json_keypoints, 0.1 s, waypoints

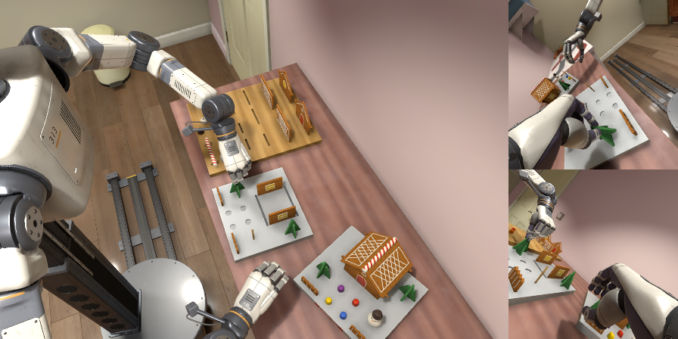R 490 -228 111, 46 49 -74, 52 53 67, 30, tips 15 24 124, 21 69 126, 4 69 125, -12 70 122, -27 72 109. L 446 99 94, 1 -3 -100, -20 98 -4, 0, tips 15 -40 124, 16 -56 125, 7 -44 67, -10 -41 59, -22 -41 53. Base. Camera 463 -589 1070, 4 59 -81, 98 -16 -7
{"right": {"points": [434.0, -285.9, 200.3, 476.4, -240.7, 94.5, 502.6, -214.4, 128.1], "thumb": [15.0, 24.1, 124.1], "index": [21.0, 69.4, 125.5], "middle": [4.1, 68.9, 125.4], "ring": [-12.4, 69.7, 121.7], "little": [-27.5, 72.0, 109.2]}, "left": {"points": [443.9, 103.0, 214.2, 443.6, 108.6, 93.9, 447.5, 89.1, 94.6], "thumb": [15.1, -39.9, 124.4], "index": [16.4, -56.4, 125.2], "middle": [6.6, -44.5, 66.5], "ring": [-9.7, -41.2, 59.4], "little": [-21.8, -40.8, 53.3]}, "base": [0.0, 0.0, 0.000]}

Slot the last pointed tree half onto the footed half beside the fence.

{"right": {"points": [433.8, -285.8, 199.5, 476.2, -240.6, 93.7, 502.4, -214.2, 127.4], "thumb": [15.1, 23.9, 124.5], "index": [21.0, 68.8, 125.7], "ring": [-12.5, 70.2, 121.8], "little": [-27.4, 72.2, 109.2]}, "left": {"points": [443.7, 102.7, 206.0, 443.6, 108.4, 85.7, 447.0, 88.6, 86.5], "thumb": [16.0, -45.8, 122.7], "index": [17.1, -50.8, 123.5], "middle": [6.6, -44.5, 66.4], "ring": [-9.8, -41.2, 59.3], "little": [-21.6, -40.8, 53.1]}, "base": [0.0, 0.2, 0.000]}
